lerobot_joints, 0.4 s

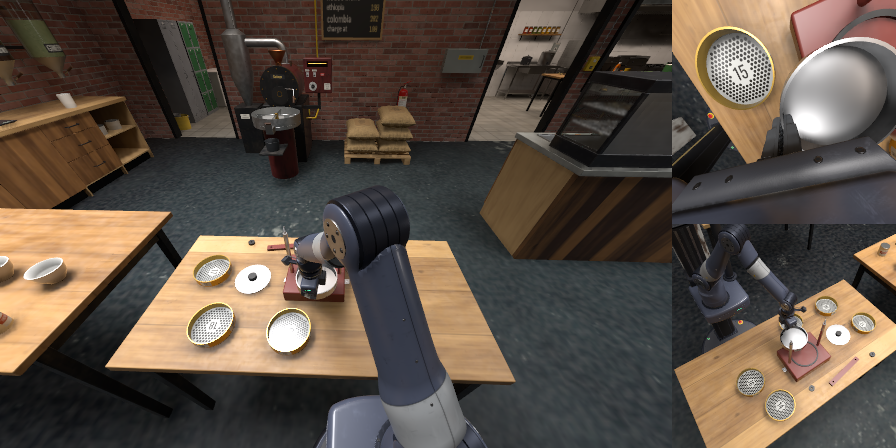R joints -32 45 88 1 48 -56, 452 246 142, -1 0 -100, 100 -5 -1, 3. Torso joints 539. Base. Camera 26 158 814, 76 2 -64, 3 -100 0
{"j1.pos": -31.8, "j2.pos": 44.7, "j3.pos": 87.6, "j4.pos": 0.7, "j5.pos": 48.2, "j6.pos": -55.6, "grip.pos": 3, "t1.pos": 539.1, "forward.pos": 0.0, "left.pos": 0.0, "turn_left.pos": 0.0}

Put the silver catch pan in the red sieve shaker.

{"j1.pos": -30.5, "j2.pos": 48.8, "j3.pos": 81.1, "j4.pos": 0.3, "j5.pos": 50.2, "j6.pos": -59.2, "grip.pos": 0, "t1.pos": 539.2, "forward.pos": 0.0, "left.pos": 0.0, "turn_left.pos": 0.0}
